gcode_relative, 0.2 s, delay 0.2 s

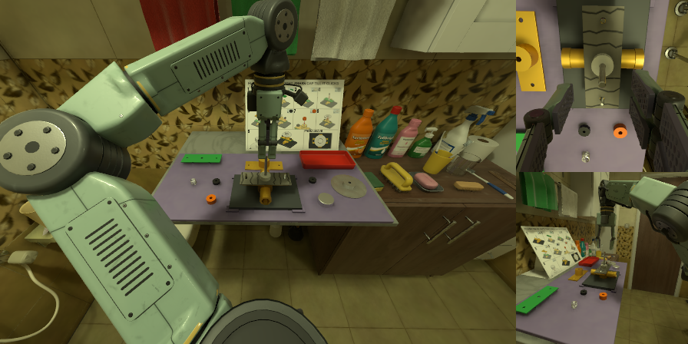R 639 12 193, 1 0 -100, -100 -7 -1, 52. Base. Camera 241 6 439, 76 6 -65, 7 -100 0

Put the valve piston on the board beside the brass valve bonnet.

G91 G1 X-0.1 Y-0.4 Z-12.8
